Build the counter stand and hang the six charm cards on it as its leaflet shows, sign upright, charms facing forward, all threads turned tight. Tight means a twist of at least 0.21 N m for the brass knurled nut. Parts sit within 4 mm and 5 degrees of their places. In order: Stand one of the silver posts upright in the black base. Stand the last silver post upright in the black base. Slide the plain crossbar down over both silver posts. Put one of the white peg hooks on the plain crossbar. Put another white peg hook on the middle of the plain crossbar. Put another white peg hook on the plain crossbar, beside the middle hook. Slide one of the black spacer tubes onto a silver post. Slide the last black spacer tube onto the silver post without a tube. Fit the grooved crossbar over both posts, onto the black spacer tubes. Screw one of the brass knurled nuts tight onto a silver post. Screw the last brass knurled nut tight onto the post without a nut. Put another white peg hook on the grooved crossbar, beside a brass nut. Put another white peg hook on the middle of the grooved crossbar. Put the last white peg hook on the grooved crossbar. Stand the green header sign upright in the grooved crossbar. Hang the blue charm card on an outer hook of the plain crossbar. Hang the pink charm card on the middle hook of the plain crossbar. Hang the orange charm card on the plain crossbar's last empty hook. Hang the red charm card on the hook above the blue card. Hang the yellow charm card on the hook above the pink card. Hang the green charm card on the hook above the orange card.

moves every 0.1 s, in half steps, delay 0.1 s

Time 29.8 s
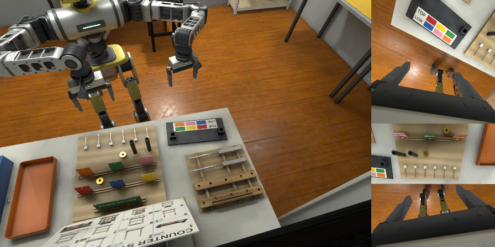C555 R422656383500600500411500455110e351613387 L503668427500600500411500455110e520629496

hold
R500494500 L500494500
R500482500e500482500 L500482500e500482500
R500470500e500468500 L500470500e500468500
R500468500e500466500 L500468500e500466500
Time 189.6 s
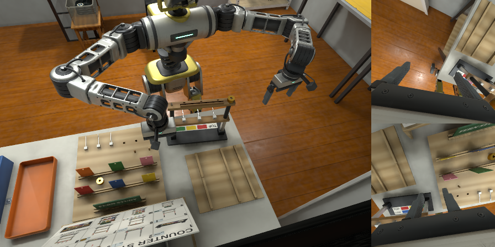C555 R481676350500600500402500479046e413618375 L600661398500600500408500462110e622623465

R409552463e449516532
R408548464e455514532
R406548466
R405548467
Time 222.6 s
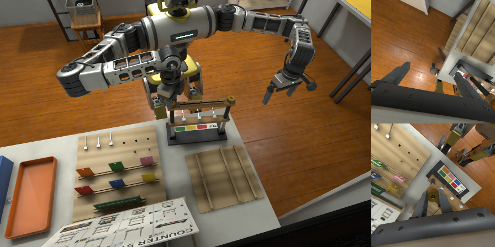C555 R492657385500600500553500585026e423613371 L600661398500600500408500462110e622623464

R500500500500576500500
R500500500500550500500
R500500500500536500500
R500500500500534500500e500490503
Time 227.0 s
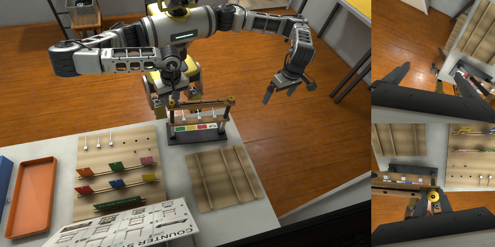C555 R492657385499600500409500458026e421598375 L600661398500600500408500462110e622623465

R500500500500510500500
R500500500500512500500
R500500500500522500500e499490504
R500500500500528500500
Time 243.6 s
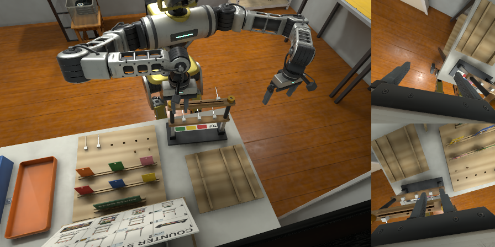C555 R498655373502600491401500486032e428600372 L600661398500600500408500462110e622623465

R406554481e407544531
R407556486500498500500e408542541
R406558490499498501500
R406560493499496501500
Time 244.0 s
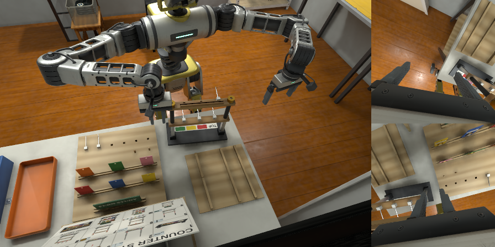C555 R477667369502600491401501485032e407610379 L600661398500600500408500462110e622623465

R406560496
R407558498501498501500
R407558501501498501500
R407558501
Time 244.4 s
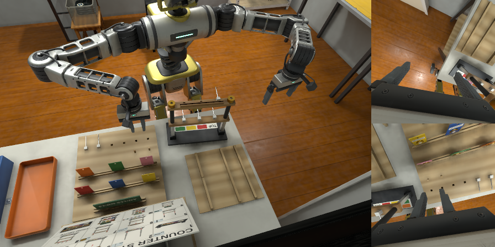C555 R457680368502600492402500483032e389619393 L600661398500600500408500462110e622623465

R407558501499498501500
R405556503
R404556504500498500500
R404556504500498500500e475520583
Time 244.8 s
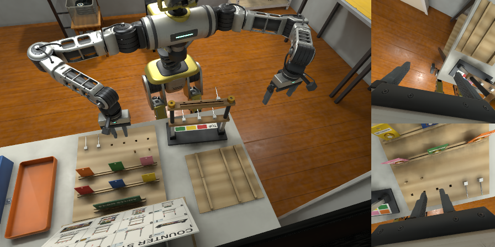C555 R437692369502600492402500481032e378625412 L600661398500600500408500462110e622623465

R404554504e481516574
R407552504500498500500
R410550504
R432538503499498501500
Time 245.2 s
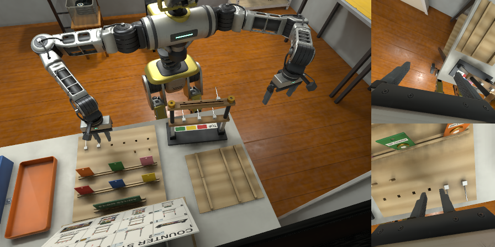C555 R416704370502600492402500480032e373628428 L600661398500600500408500462110e622623465

R455526502
R477514501
hold
hold
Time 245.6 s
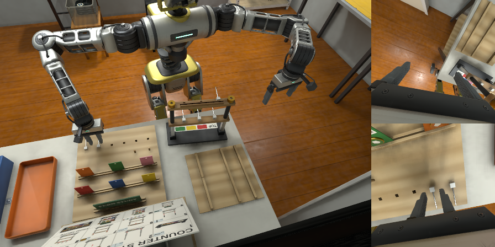C555 R407709370502600491402500479032e373628433 L600661398500600500408500462110e622623465

hold
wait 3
R501514499
R503528500
R503534500
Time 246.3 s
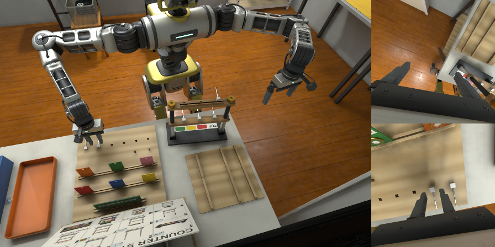C555 R408710370502600491402500479032e373628432 L600661398500600500408500462110e622623465

R501530499e502504486
R500520500
hold
hold
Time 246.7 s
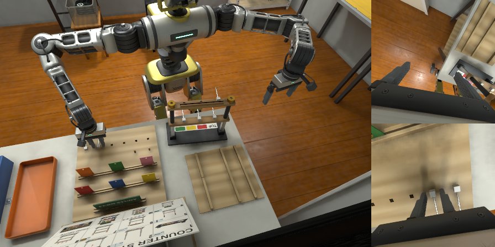C555 R408716370502600491402500479032e373628429 L600661398500600500408500462110e622623465

R500500500500500500468
hold
hold
hold
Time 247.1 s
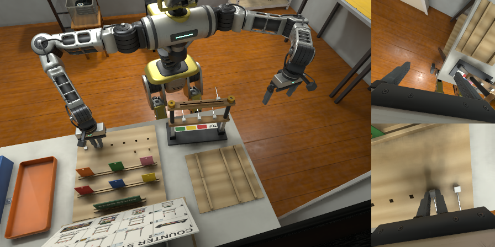C555 R408716370502600491402500479013e373628429 L600661398500600500408500462110e622623465

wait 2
R500484500
R501468499
R510452498
R521442498
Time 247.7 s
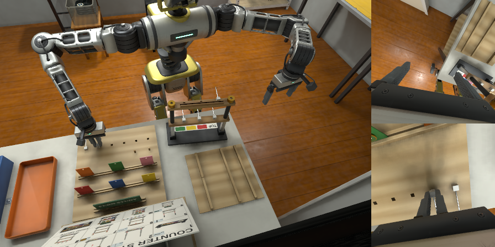C555 R408713370502600491402500479013e373628431 L600661398500600500408500462110e622623465

R542430495
R563422493e503508479
R578420492
R580420495
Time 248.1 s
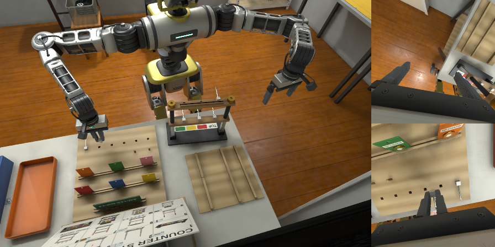C555 R417698369501600491402500479013e373628430 L600661398500600500408500462110e622623465

R581422498
R579422499501502499500
R582424502
R582424505500502500500
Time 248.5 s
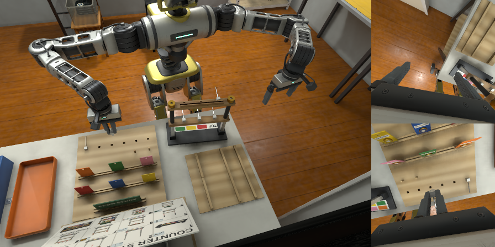C555 R434681369501600491402500480013e376626417 L600661398500600500408500462110e622623465

R582424508500502500500
R585428510
R588432513501502499500e555450423
R591434516501504499500e567446423
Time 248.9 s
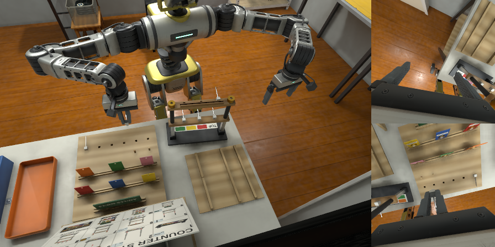C555 R452665370501600491402499481013e384620400 L600661398500600500408500462110e622623465

R593438520e576446429
R594446524500502500500e584446435
R599454525499502499500e590446444
R602460528500502497500e596448452
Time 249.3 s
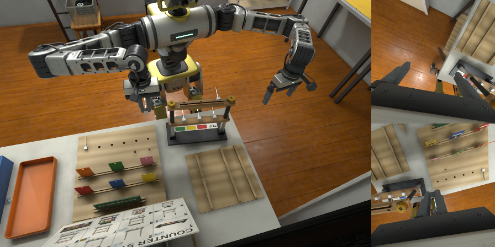C555 R472651374501600491401499483013e400608384 L600661398500600500408500462110e622623465

R605470531501502499500e603452459
R606480532500504500500e607458466
R606492535e612466475
R606502535501502499500e610474484
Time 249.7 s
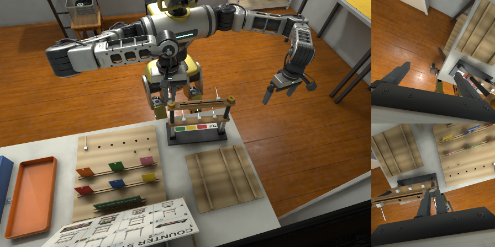C555 R494645381501600491401499486013e423597375 L600661398500600500408500462110e622623465

R603516535e607484490
R595528533500502497500
R570532524499502499500
R542530514
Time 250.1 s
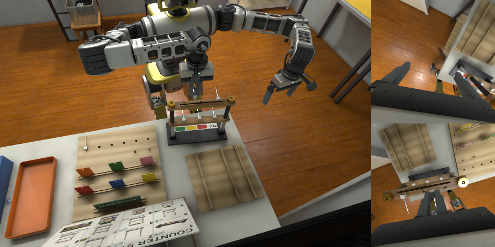C555 R516647388501600492401500487013e447593373 L600661398500600500408500462110e622623465

R517520505
hold
hold
hold
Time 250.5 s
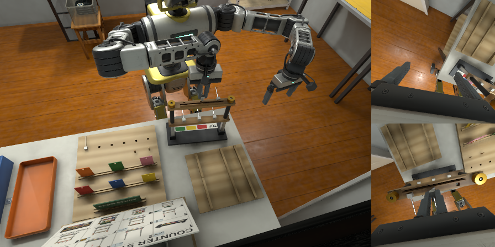C555 R522651390501600491401500488013e453595372 L600661398500600500408500462110e622623465

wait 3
R500502500
R497506500
R497510500
R497512500
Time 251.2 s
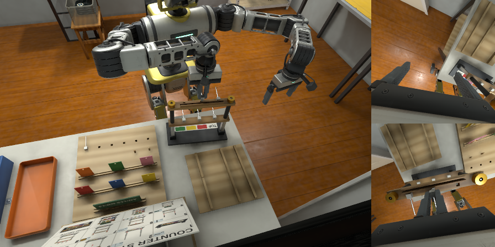C555 R522652390501600491401500487013e453595372 L600661398500600500408500462110e622623465

R499512501
R500512500
R500512500
R500512500
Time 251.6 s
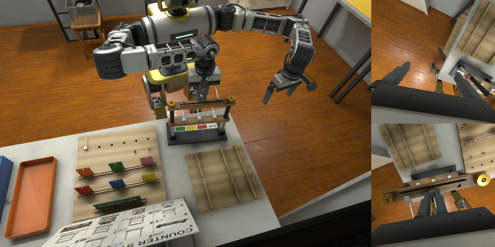C555 R521655390501600491401500488013e453596372 L600661398500600500408500462110e622623465

R500512500
R500512500
R500508500
hold
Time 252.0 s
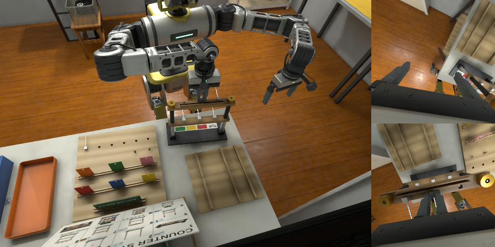C555 R521657390501600491401500488013e453597371 L600661398500600500408500462110e622623465

R500504500
hold
hold
R500500500
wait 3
R500500500500500500515
hold
hold
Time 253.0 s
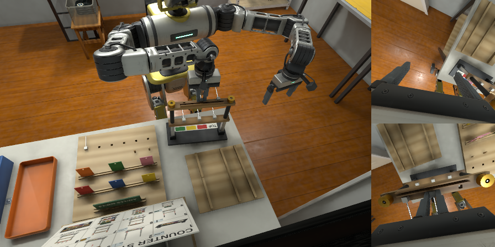C555 R521657390501600491401500488027e453597371 L600661398500600500408500462110e622623465

hold
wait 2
R500486500
R499472499
R486466495
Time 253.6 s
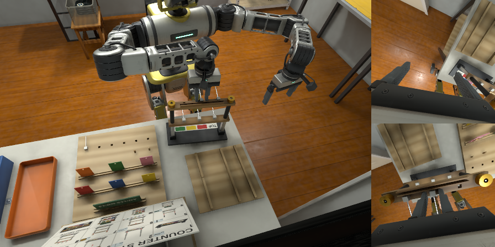C555 R521655390501600491401500487028e453597371 L600661398500600500408500462110e622623465

R467468489500500500504
R440468477
R418468468500498500500
R404480463
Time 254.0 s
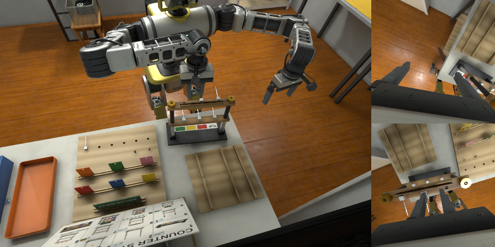C555 R512648387501600491401500487032e445595372 L600661398500600500408500462110e622623465

R398494463501498501500e390518516
R398510463501496501500
R399522465
R401534469
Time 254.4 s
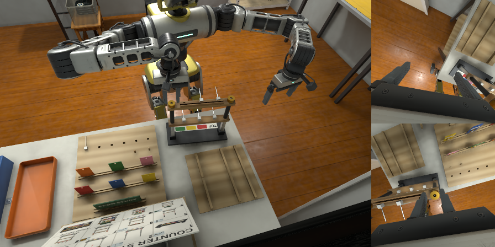C555 R490648379502600492401501485032e421599375 L600661398500600500408500462110e622623465

R404542472499498501500
R407548474
R407552477
R409556481500498500500
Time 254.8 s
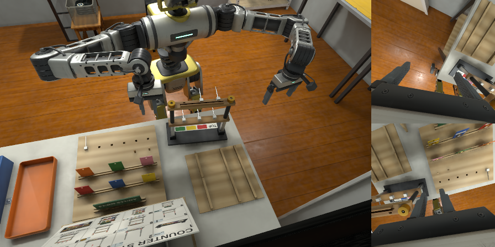C555 R470657373502600491401500484032e400610384 L600661398500600500408500462110e622623465

R410560483
R410562486
R412562487499498501500
R412562490
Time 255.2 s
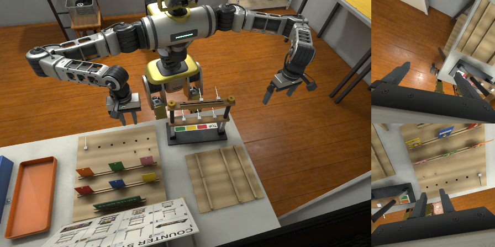C555 R450670370502600492402501483032e384621400 L600661398500600500408500462110e622623465

R412562490
R410562491e472522578
R411562494501498501500e479520570
R412560495e483518566
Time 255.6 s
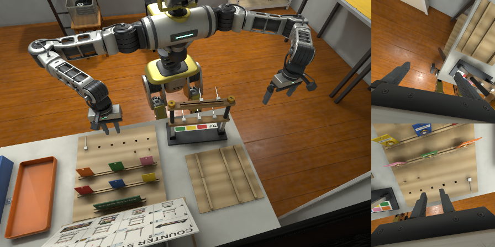C555 R431684368502600492402500482032e376626418 L600661398500600500408500462110e622623465

R411560497
R409562498
R409560498499498501500
R411558500
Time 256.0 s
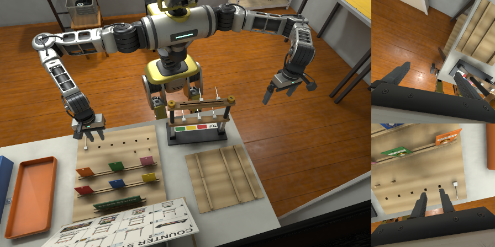C555 R411697367502600492402500481032e373629430 L600661398500600500408500462110e622623465

R415554501
R435544500e499506516
R459530500500498500500
R480514501
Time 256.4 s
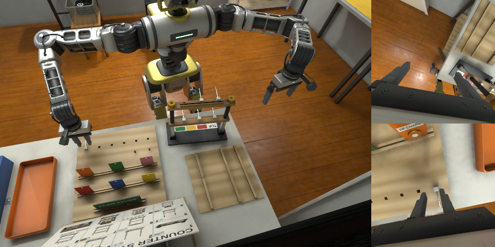C555 R396708367502600492402500480032e373629436 L600661398500600500408500462110e622623465

hold
hold
hold
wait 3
R501514499
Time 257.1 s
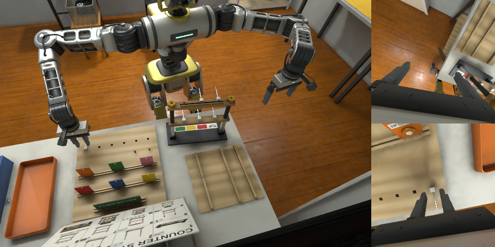C555 R394709367502600492402500479032e373629437 L600661398500600500408500462110e622623465

R503528500
R503534500
R500532500
R500520500
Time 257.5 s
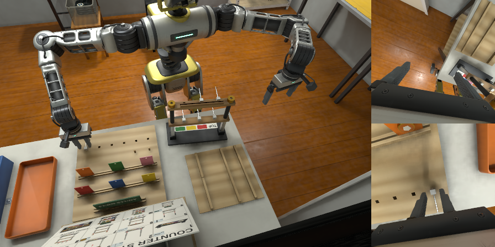C555 R395714367502600492402500479032e373629434 L600661398500600500408500462110e622623465

hold
hold
R500500500500502500468
hold
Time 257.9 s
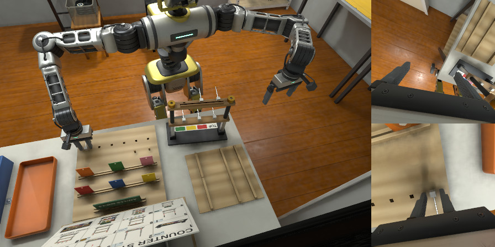C555 R395716367502600492402500479032e373629433 L600661398500600500408500462110e622623465

R500500500500500500500
hold
hold
hold
R500486500
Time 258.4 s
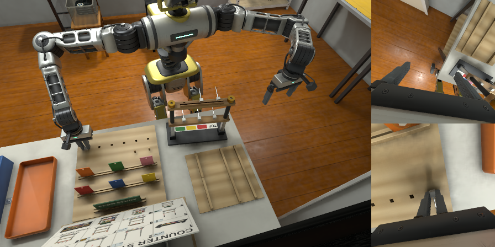C555 R395716367502600492402500480013e373629433 L600661398500600500408500462110e622623465

R503470500
R511464500
R527462500
R554456500e501504496
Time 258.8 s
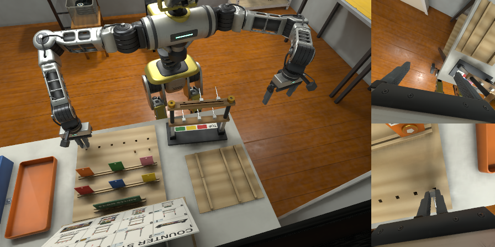C555 R396710367502600492402500480013e373628435 L600661398500600500408500462110e622623465

R578448501e501504487
R592442500e503504473
R593440502
R593436502
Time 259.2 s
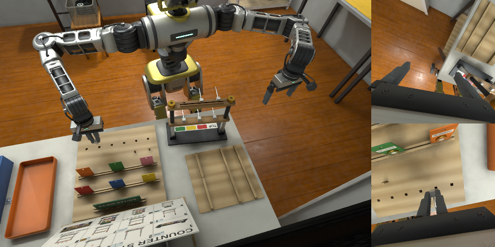C555 R413699367501600491402500480013e373629432 L600661398500600500408500462110e622623465

R592436503
R591434502
R589432503
R587430506
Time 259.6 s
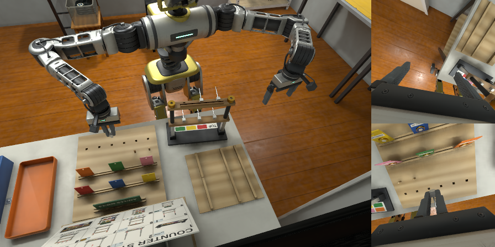C555 R433684368501600491402500480013e375627420 L600661398500600500408500462110e622623465

R587428506
R585428508500502500500
R584428509
R584428512501502499500
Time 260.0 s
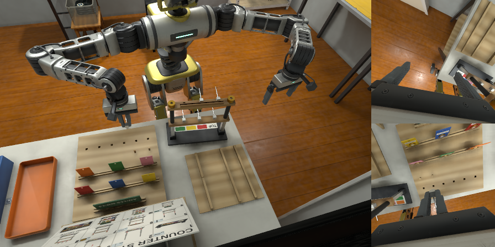C555 R451669369501600491402499480013e382622403 L600661398500600500408500462110e622623465

R584428515501502499500e559448432
R586430519500504500500
R587432523500504500500
R589440527501504499500
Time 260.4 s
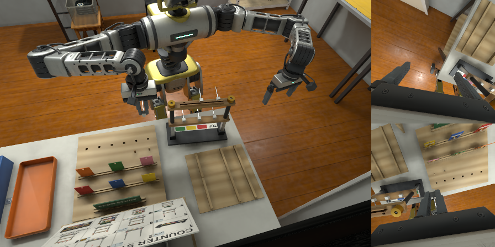C555 R470653373501600491402499483013e396611387 L600661398500600500408500462110e622623465

R592450533
R597468540499504499500e595444465
R598486544499504499500
R591508543501504499500
